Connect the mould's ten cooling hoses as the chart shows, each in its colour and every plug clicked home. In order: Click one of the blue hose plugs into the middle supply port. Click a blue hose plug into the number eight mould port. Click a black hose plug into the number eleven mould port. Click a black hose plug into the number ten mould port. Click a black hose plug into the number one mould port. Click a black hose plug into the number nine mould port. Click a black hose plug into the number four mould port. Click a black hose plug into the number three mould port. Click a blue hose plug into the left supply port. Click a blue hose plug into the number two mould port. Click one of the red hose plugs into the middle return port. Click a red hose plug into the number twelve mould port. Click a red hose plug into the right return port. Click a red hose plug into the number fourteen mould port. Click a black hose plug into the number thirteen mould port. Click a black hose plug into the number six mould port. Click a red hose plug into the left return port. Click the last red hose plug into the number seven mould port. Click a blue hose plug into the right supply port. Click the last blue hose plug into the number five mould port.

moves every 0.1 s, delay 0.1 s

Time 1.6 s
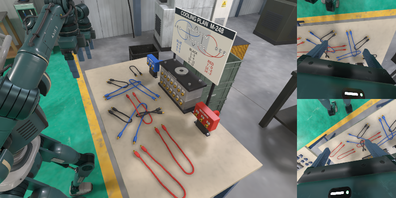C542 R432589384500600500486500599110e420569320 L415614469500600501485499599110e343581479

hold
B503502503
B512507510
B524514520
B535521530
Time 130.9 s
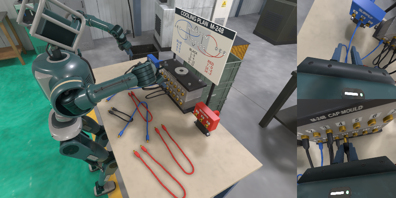C542 R525674471551582526545500411017e492599389 L461652540529591528571499429028e379593552

L494499506500498501500
R500500499
hold
hold
hold
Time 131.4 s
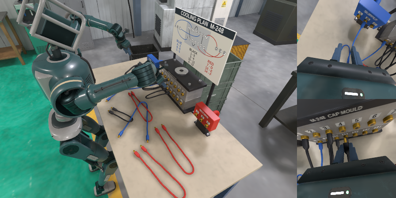C542 R525675471551582526545500411017e492599389 L459651542528592529572500431028e375594553

hold
hold
L500499501
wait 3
R502500502
R505501504
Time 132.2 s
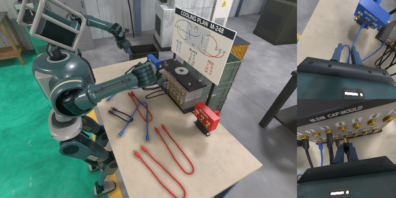C542 R526674471551582526545500411017e492599389 L459651542528592529572500431028e375594553

R507501506
R509500507
R509500507
R508500506
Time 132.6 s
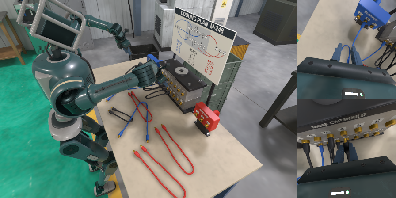C542 R529675474551582526545500411017e492600391 L459651542528592529572500431028e375594553

R508500504
R509499504
R509500506
R510501506
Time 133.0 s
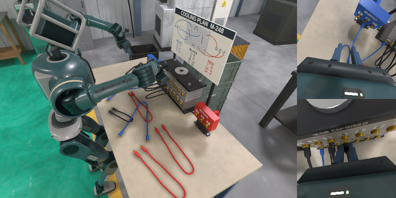C542 R532675475551582525545500411017e492602393 L459651542528592529572500431028e375594553

R509501505
R509501506
hold
R506501504
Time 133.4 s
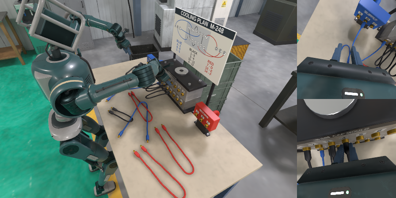C542 R534675476550583525545500410017e492603394 L459651542528592529572500431028e375594553

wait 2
R502501502
R498501500
L501501501
hold
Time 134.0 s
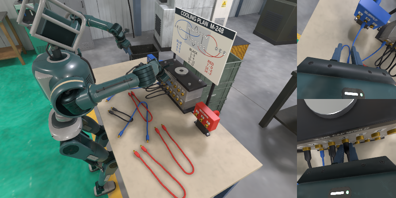C542 R534675476551582525545500411017e493603394 L459651542527592529572500431028e375594553

hold
R498501500500500500514
R498501500500500500512
hold
